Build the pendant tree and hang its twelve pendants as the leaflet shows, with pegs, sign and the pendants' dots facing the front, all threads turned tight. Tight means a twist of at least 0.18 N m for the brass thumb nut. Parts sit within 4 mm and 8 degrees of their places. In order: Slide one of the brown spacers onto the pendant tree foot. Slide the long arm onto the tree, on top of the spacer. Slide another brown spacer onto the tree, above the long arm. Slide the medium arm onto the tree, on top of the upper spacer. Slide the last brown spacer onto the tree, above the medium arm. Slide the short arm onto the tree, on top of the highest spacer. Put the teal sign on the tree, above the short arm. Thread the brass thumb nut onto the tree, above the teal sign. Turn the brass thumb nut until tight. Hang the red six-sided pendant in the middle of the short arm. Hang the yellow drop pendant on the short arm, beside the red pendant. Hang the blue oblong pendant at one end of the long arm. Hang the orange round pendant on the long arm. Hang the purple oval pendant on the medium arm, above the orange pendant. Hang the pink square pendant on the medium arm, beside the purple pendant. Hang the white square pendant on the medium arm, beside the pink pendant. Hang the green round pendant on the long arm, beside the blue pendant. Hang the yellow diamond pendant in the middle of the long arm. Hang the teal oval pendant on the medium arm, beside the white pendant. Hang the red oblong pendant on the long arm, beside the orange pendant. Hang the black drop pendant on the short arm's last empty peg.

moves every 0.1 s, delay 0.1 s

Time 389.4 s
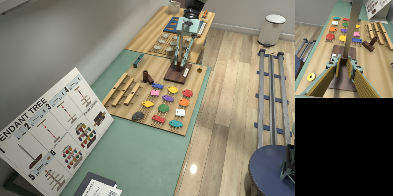C543 R547681520477574437406500535021e624526527

hold
R500500500500500499514
hold
hold
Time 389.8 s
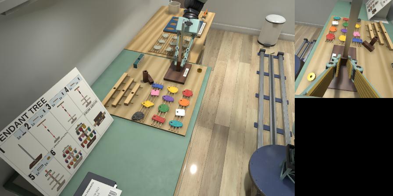C543 R547681520477574437406501534022e624526527

hold
R500500500
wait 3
R501497503
R502492507
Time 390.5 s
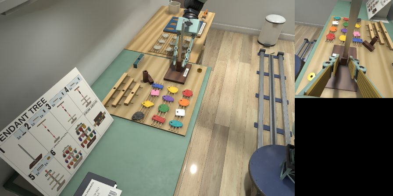C543 R548681520478574437406501534035e624526527

R503483516501500500500
R500477523503500500500
R488476526505499499500
R473481523506498498500
